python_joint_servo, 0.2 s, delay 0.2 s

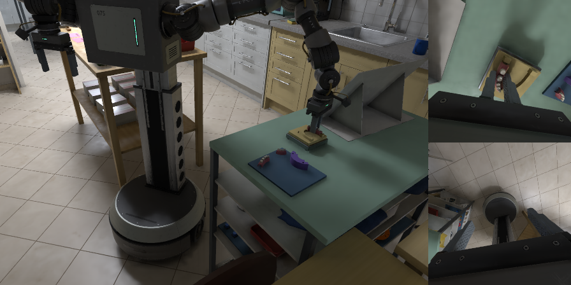R joints 116 13 -85 124 -84 27 -156, 381 -71 279, 0 0 -100, 0 -100 0, 110. L joints 40 117 -100 90 -34 21 138, 53 767 52, 0 0 -100, 91 -40 0, 17. Torso joints 762. Camera 1131 733 633, -79 -27 -54, -34 94 2
right.servo_j([2.028, 0.220, -1.486, 2.164, -1.460, 0.470, -2.722])
right.gripper.move(0.110)
left.servo_j([0.702, 2.046, -1.750, 1.572, -0.585, 0.358, 2.403])
left.gripper.move(0.017)
torso.move(0.762)

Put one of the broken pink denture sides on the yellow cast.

left.servo_j([0.705, 2.033, -1.762, 1.561, -0.574, 0.351, 2.395])
left.gripper.move(0.011)
